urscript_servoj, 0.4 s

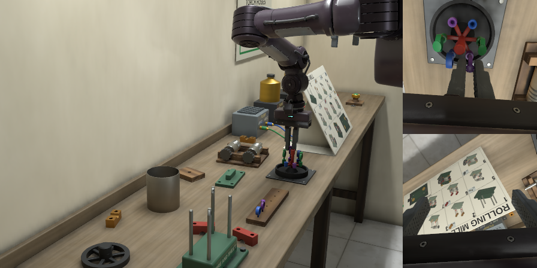R joints 144 40 -127 110 -79 36 150, 448 -213 398, 0 0 -100, 0 100 0, 110. L joints 83 25 -110 100 -68 -10 100, 413 77 86, 0 0 -100, 90 43 0, 10. Torso joints 817. Base. Camera -541 1198 554, 75 -59 -28, -62 -79 1
servoj([2.5047, 0.7046, -2.2218, 1.9172, -1.3745, 0.6344, 2.6165]) # right
rq_move(0) # right
servoj([1.4542, 0.4405, -1.9247, 1.7488, -1.1879, -0.1782, 1.7417]) # left
rq_move(232) # left
set_torso([0.817])
set_base([0.000, 0.000, 0.0000])

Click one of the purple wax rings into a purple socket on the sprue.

servoj([2.5018, 0.7012, -2.2232, 1.9110, -1.3734, 0.6350, 2.6135]) # right
servoj([1.4269, 0.4316, -1.9380, 1.7170, -1.1618, -0.1939, 1.7183]) # left
rq_move(255) # left
set_base([0.000, 0.000, -0.0003])
